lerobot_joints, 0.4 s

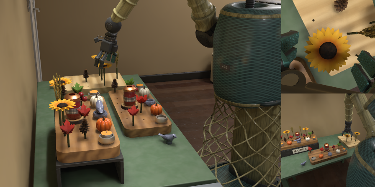R joints 147 -4 -39 125 38 -21 0, 548 -546 157, 11 -25 -96, -91 -42 1, 112. Torso joints 554. Camera 1636 1154 746, -58 -73 -35, -79 62 0
{"j1.pos": 147.5, "j2.pos": -3.8, "j3.pos": -39.0, "j4.pos": 125.0, "j5.pos": 38.4, "j6.pos": -21.2, "j7.pos": -0.4, "grip.pos": 100, "t1.pos": 554.2}

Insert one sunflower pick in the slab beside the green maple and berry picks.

{"j1.pos": 146.6, "j2.pos": -2.3, "j3.pos": -38.2, "j4.pos": 124.8, "j5.pos": 38.7, "j6.pos": -19.4, "j7.pos": -0.8, "grip.pos": 100, "t1.pos": 554.3}
